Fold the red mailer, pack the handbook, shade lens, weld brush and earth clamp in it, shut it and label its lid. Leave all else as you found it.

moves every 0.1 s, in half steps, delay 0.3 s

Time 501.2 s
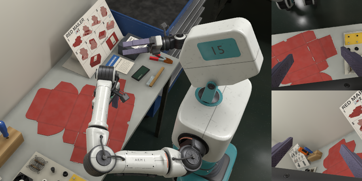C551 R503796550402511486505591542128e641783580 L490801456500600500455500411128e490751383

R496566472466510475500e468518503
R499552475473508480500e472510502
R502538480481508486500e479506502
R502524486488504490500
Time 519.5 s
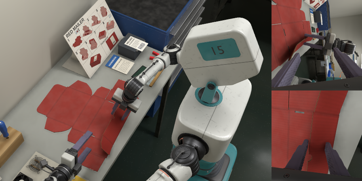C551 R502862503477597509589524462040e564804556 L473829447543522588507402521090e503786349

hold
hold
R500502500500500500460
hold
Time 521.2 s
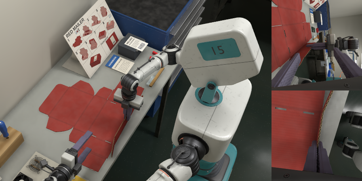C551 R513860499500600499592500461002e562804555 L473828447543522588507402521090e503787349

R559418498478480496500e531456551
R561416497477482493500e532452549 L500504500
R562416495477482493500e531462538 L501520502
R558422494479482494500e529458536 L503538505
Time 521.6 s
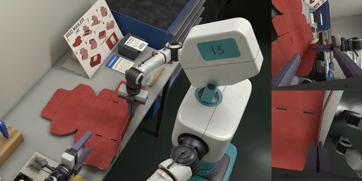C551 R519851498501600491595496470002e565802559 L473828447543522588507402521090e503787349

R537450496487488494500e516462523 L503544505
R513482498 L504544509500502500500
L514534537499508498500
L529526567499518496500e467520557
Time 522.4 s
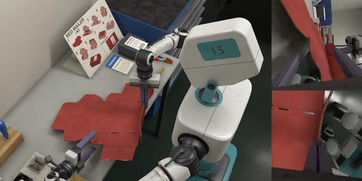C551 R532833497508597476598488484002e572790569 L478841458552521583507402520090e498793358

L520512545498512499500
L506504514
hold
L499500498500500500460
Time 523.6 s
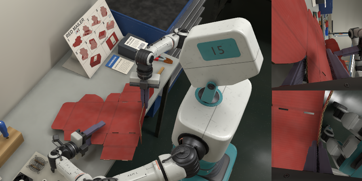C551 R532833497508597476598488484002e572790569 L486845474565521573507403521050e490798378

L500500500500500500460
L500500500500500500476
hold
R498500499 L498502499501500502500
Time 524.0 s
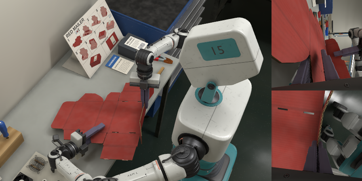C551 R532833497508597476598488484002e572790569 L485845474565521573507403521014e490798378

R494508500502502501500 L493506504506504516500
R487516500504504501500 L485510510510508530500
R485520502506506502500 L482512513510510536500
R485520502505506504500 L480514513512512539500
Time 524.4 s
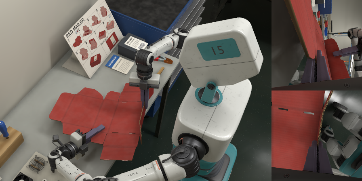C551 R532834497508597476598488484002e572791569 L485845475565520573508402520002e490798379

R485520500505506504500 L482514511512510539500
R485520500504506501500 L483512510512510537500
R485520500504506501500 L482512511512510537500
R485522502506506502500 L484514512512510537500
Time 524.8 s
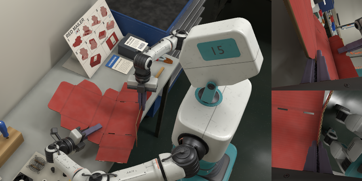C551 R529839497505598481598491480002e571792568 L481847477565530570533406509002e489798383

R485520502506506502500 L485514510514508537500e496488499
R485520502506506502500 L485514510515508536500
R484522499506506502500 L485514510515508536500
R485522500504506501500 L485516510515508536500
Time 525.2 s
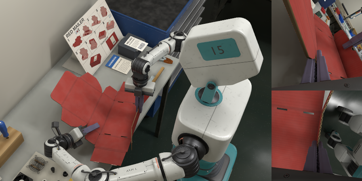C551 R526843498504599484597493476002e569793566 L478850480561539569556418497002e488797386

R485520500504506501500 L487516509515508536500
R485520500506506502500 L487516509517508536500
R485522500506506502500 L487516509517508536500
R485522500506506502500 L487516509517508536500
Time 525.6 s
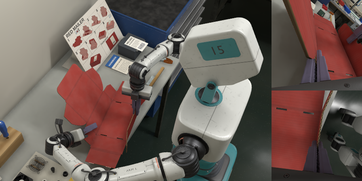C551 R522848498502599489596494472002e567794564 L475853482555546570575435484002e488796386

R485522500504506501500 L487516509517506534500
R485520500504506501500 L488518507517506534500
R485522500506506502500 L488518507517506534500
R485522500506508502500 L488520507519506535500
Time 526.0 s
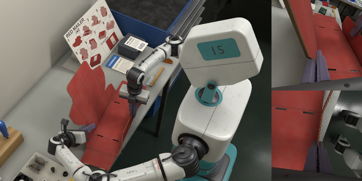C551 R519853498501600494595497468002e564796561 L472856484547550573587459472002e489797383

R485522500504508501500 L488522507519506535500
R485520500504506501500 L488522507518506532500
R492512500 L491512504511504520500
R498504499500502500500
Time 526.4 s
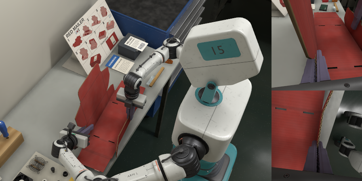C551 R516858498500600498593499463002e562797558 L470861486538551577592486464002e491800381

hold
hold
R500502500500500500522
hold
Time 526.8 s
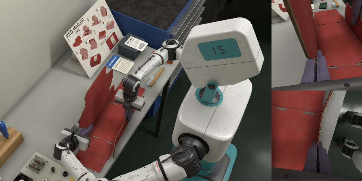C551 R514860498500600500592500461002e561798557 L469862487534550579592499461002e492803379

hold
hold
hold
hold
R499478504501506498500
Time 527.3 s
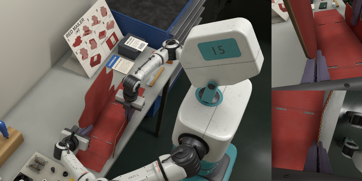C551 R514861498499600500592501461006e561798557 L469862487534551579592499461002e492803379

R500440508500514500500
R511426512500522500476
R528442519498526499500
R543466523498528499500
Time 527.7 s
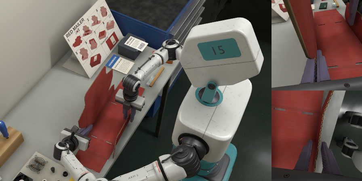C551 R514859498500600500592500460024e561798557 L469862487534550579592499461002e492803379

R554488528498532499500
R561502528499532498500
R562506529499532498500
R553520526499532498500
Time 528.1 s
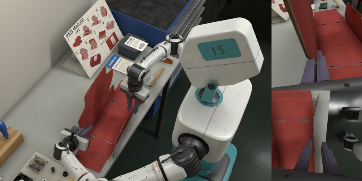C551 R520846502499600499582500443016e564793562 L469862486534550580592499461002e492803379

R539542524498532499500e550516527
R525562522498532499500
R513572520496532499500
R506560514496524499500
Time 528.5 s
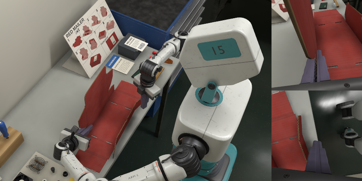C551 R533848508498600498566499425000e576796570 L469862486534550580592499461002e492803379

R502530507500512500500
hold
hold
hold
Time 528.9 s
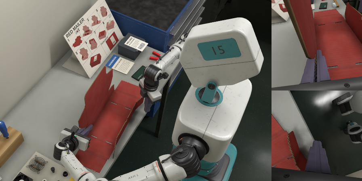C551 R537862512498600496548497412000e585801573 L469862487534550579592499461002e492803379

hold
hold
R496500499
hold
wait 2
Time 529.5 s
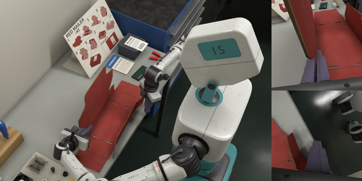C551 R537862512498600497546498411000e585802573 L469862486534550580592499461002e492803379

R492504521496516499500
R486506542494532498500
R486506548494536500500
R485504546494536500500
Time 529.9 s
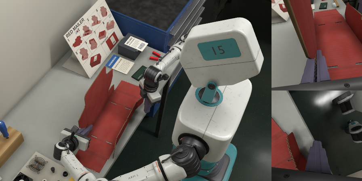C551 R536862512498600496545498411000e585802573 L469862486534550580592499461002e492803379

R475502543494536500500
R465500542494538498500
R459500534494536498500
R453500524492536500500
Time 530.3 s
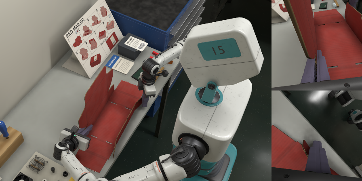C551 R533863522497600492519493402000e592801576 L469862487534550580592499461002e492803379

R449502512492536500500
R446502501492536500500
R446500486490536499500
R451500475490536499500
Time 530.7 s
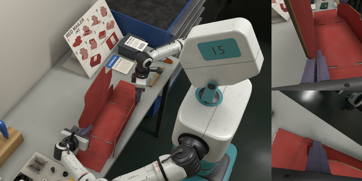C551 R524863529495599487491487401000e592801576 L468862487533550580592500462002e492803379

R456500466490536499500e468506482
R464500460490534497500 L508508500501504498500
R475500455488534497500
R487500450486534498500
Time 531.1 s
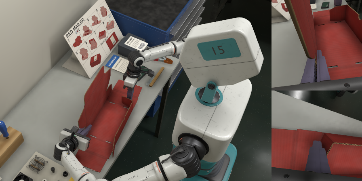C551 R513863525492598482464480409000e586804572 L468862486532550580593500463002e492803379

R501502448487534496500
R511502447487534496500
R518500451485534496500
R524500461485532494500
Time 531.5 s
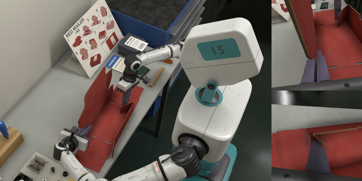C551 R509863516490596475442474423000e581806569 L468862486533550580592500462002e492803379

R517500478491518495500
R507500498494508498500
R504500530489512495500
R505498562484522489500
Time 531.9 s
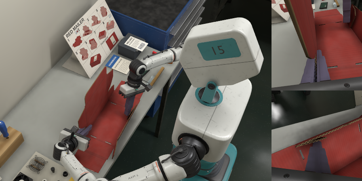C551 R513863506486594469424470442000e584810568 L468862486534550580592500461002e492803379

R504496580481528486500
R503496582479530486500
R505498576479530488500
R508500571481530488500
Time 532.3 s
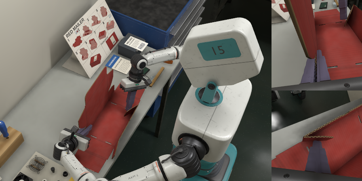C551 R514863515487592462416469455000e589810571 L468862486534550580592500461002e492803379

R508500571481528486500e532488513
R504498572481528486500e524486511
R491500566481530488500
R474500555481530488500
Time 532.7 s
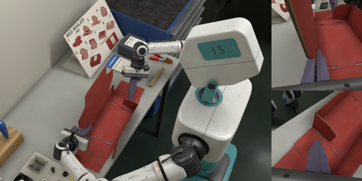C551 R515862531485586451406473480000e599809575 L468862486534550580592500461002e492803379

R454500543481528486500
R439500532481528486500
R433502529481530488500
R431502528481530488500
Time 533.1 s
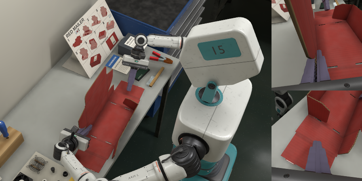C551 R512862545481579442402481505000e600807575 L468862486533550580592500461002e492803379

R439502524481530486500
R447502512482528489500
R447508476492518493500
R452512444
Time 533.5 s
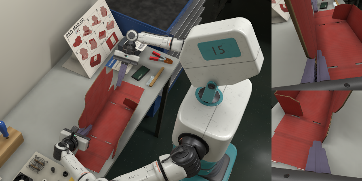C551 R498862551476571434404494529000e587808571 L468862486533550580592500461002e492803379

R494508448
R545504467e569520528
R562502466495500503500e584520533
R554502449491500504500
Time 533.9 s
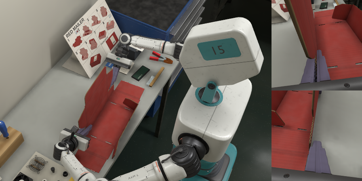C551 R488863544472568433408500538000e577809565 L468862486534550580592500461002e492803379

R532500434484500506500
R509500426476498510500
R483500428474498509500
R463500435477498508500
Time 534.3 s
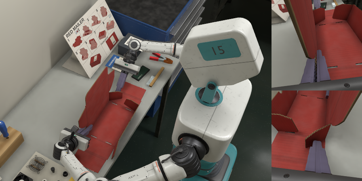C551 R499863535470565431408499540000e592813570 L469862487535550579592500460002e492803380

R443500452486500506500
R438502469493500502500
R458500486
R489500501502498501500
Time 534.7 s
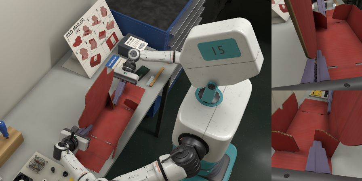C551 R494863520466550420408500539000e592820565 L469862487534550580592500461002e492803379

R526498533512492510500
R552492559520484516500
R564484567522480519500
R560478559520480518500
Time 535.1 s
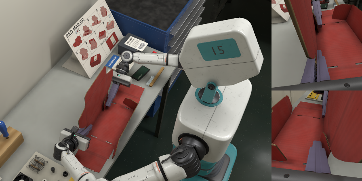C551 R488863518467549420407499537000e584821561 L468862487534550580592500461002e492803379

R536486535514486510500
R512496510
hold
hold
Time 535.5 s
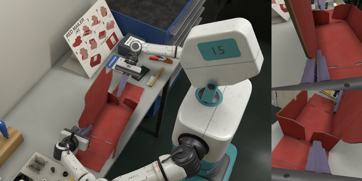C551 R501859531470558424405481523000e594817568 L468862487533550580592500461002e492803379

hold
hold
hold
R526484524510492509500e525480520
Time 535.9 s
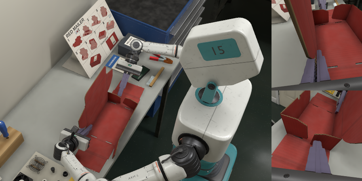C551 R501859532471558424404481522000e595816569 L468862487533550580592500461002e492803379

R554470549520482518500
R563470564524478519500
R558480567522478519500
R554486572522478519500
R553494576522478519500
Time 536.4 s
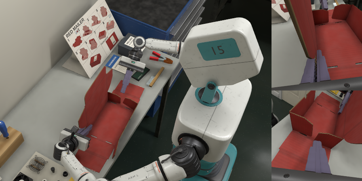C551 R507856537472562427405473514000e600813573 L468862487534550580592500461002e492803379

R550498577524478519500
R548502572522478519500 L502506499
R529514542518476518500 L501496496507500496500
R507528510516474517500 L500482494514500494500
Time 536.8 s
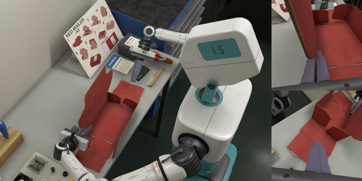C551 R520852552473570434409458493000e610807577 L468862487533550580592500461002e492803379

R497534495513474518500 L498470493519500493500
R496534493513474518500 L497470495519500493500
R490532478509474519500 L501482498512502495500
R480530463506474523500
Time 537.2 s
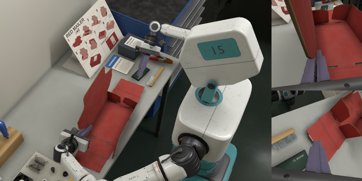C551 R526855562474575439420449470000e615805578 L468861486534545582592500462002e493804378

R474524453503476524500 L501502502500500500500
R473516450501476525500e488518490 L501506502498500501500
R470508452501476525500e484516491 L503510503497500503500
R466500446499476525500e479518488 L504512507495500503500e495492503
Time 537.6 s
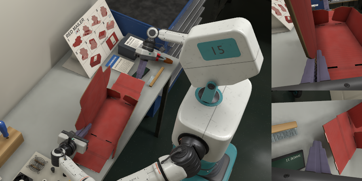C551 R524862557474575440436440452000e613809577 L468856485536538585592500461002e494806377

R454492430498476527500 L511518518491500504500
R448488429502478523515 L513524520491500504500
R454470435504486514500 L515514519496502501500
R471462450510496501540
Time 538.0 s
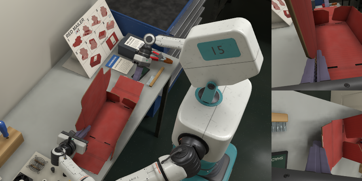C551 R518864548472571435459430441000e610813574 L467860484534545583592500462002e493804377

R481452459514500496540
R483452464514502494530 L507508504
R483460460509502496500 L506508502500500500500
R479472452
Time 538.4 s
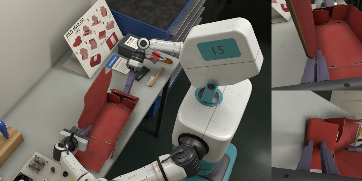C551 R510859535473572436472430434030e603814573 L468862486533550580592500462002e492802379

R476490447 L504508501
R478504448500500500500
R485508464512500495500
R492508483526500489503
